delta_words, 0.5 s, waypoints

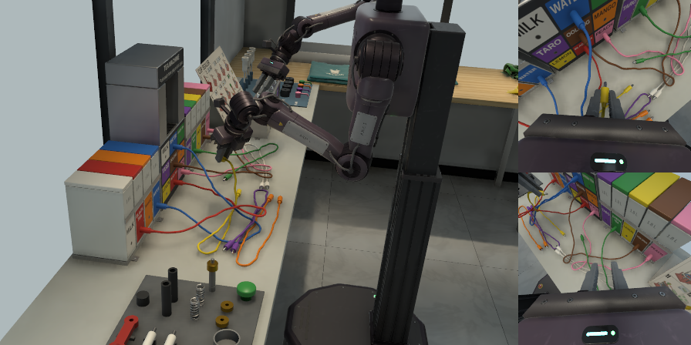R 30 606 1926, -50 74 -44, -66 0 75, 24. L -76 681 1499, -29 89 35, 77 0 63, 14. Base. Camera 1620, 2 44 90, 100 -5 0

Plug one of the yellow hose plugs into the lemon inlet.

R down 1 away 1 tipaway 0 L up 2 tipaway 0 close 14 B501500500
